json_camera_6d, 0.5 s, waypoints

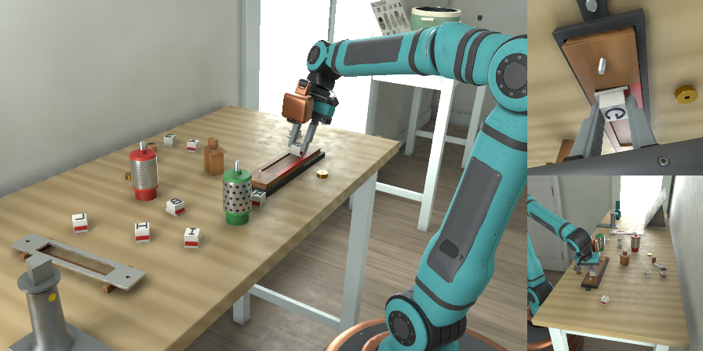R 89 -78 1282, -31 94 15, 83 35 -43, 26. Camera 518, 2 -91 -42
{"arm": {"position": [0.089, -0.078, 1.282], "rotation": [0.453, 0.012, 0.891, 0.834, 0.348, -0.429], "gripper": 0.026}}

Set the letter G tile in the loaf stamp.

{"arm": {"position": [0.088, -0.074, 1.287], "rotation": [0.491, 0.025, 0.871, 0.841, 0.247, -0.481], "gripper": 0.020}}
